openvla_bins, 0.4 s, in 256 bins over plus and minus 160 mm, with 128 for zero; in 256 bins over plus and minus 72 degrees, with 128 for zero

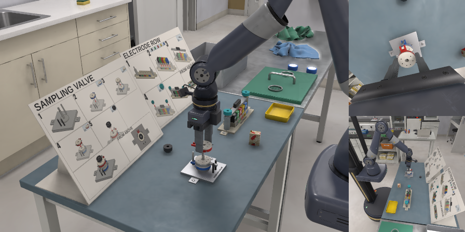R 84 80 1093, 2 89 45, 52 -40 76, 45. Base. Camera 666, -2 -89 -46

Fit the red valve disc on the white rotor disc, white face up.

128 131 129 128 128 128 74 128 128 128
